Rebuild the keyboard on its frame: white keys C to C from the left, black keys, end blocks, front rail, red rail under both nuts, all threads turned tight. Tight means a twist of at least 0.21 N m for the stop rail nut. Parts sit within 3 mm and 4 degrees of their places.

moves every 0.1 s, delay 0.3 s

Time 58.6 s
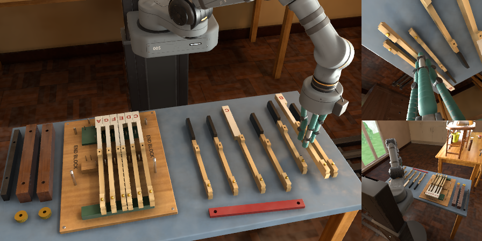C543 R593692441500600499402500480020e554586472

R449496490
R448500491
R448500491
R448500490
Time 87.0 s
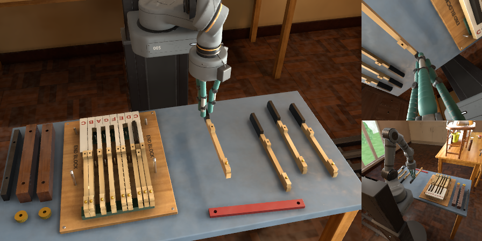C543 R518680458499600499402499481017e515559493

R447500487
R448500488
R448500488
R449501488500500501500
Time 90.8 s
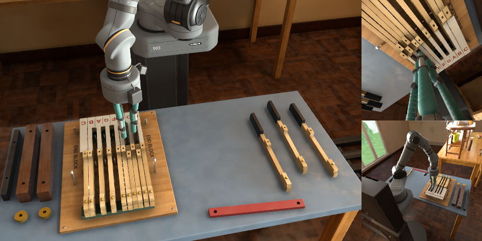C543 R462685444498600500402498481024e481566473

R554500510
R553500510
R554500509
R554500509
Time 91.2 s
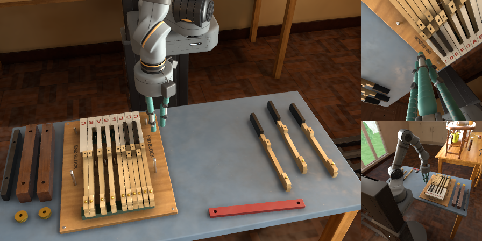C543 R485684448498600500402498481024e495563479

R553500510
R554500510
R554500510
R553500509
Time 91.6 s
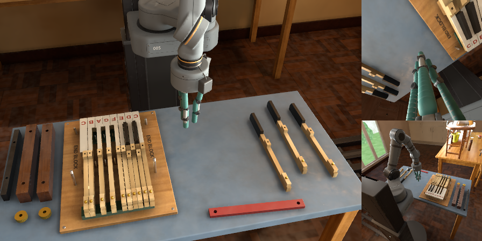C543 R508684453498600500402498481024e510562484

R554500509
R554500510
R553501509499500498500
R552503509
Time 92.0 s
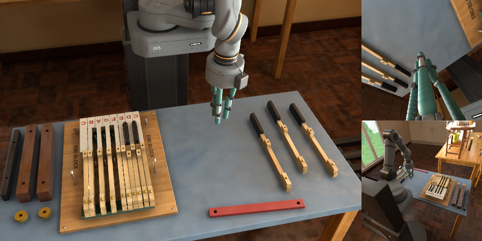C543 R532684457498600500402499481024e524563489

R543511507
R533520506
R518522503e516516495
R506519501
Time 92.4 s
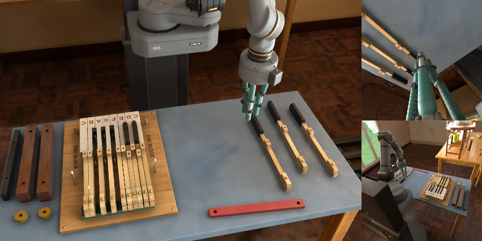C543 R555685461499600500402499481024e536565493

R500511500
hold
R500500499
hold
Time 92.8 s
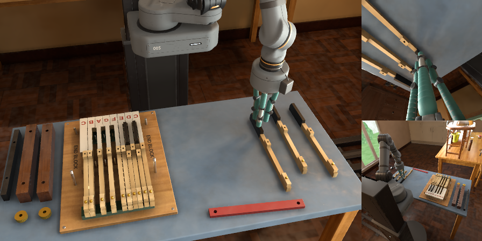C543 R562694463500600500402500481024e544572491

R500501500
R499507501500500501500
R499512501
R500513500
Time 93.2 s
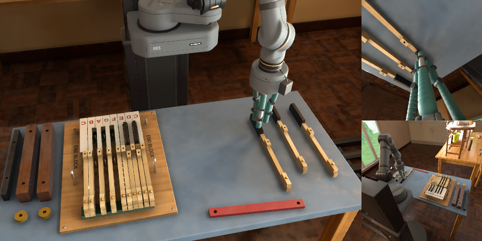C543 R562694462500600500402500481024e544572491

R500510500
R500505500
hold
R500500500
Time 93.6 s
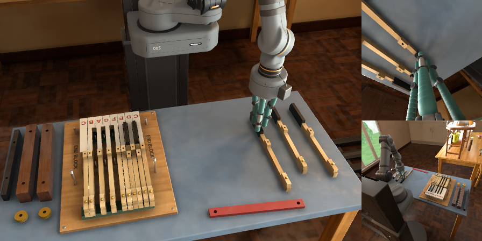C543 R561699462499600500402499481024e546575488

R500500500500500500489
hold
hold
hold
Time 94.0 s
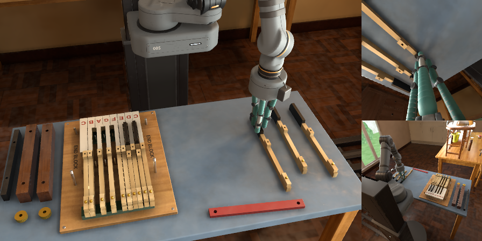C543 R562700463500600500402499481024e546576488

hold
R500500500500500500494
hold
hold
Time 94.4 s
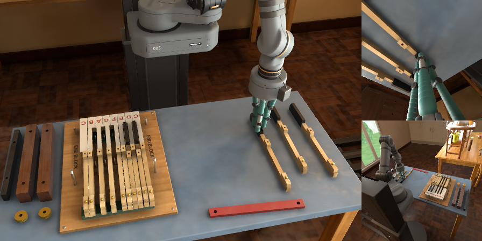C543 R562700463499600500402499481017e546576488

R500487500
R500473499
R497460499
R491455498
R476463496
R460476493
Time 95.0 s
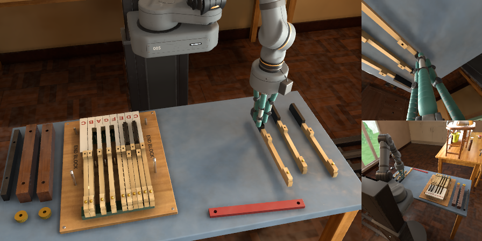C543 R561692462500600499402500481017e544572491

R450489490
R448497490
R447500491
R447500491
